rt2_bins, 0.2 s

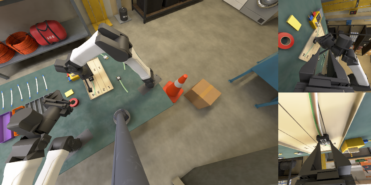R 391 2 22, 55 -13 -82, 21 98 -1, 31. L 287 169 169, 68 -62 -39, 10 -44 89, 27. Camera -118 -37 619, 27 -24 -93, -66 -75 0

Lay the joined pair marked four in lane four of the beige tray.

0 128 128 128 127 128 128 184 128 128 128 128 128 128 163
